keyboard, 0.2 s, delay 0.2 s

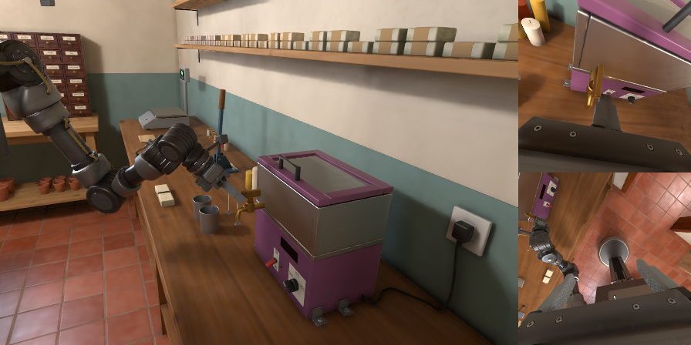R -350 -59 517, 0 100 0, -35 0 -94, 110. L -39 370 775, 71 70 7, 32 -22 -92, 0. Camera 592, 1 36 93, 100 -3 0

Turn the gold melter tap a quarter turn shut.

L> d1 w13
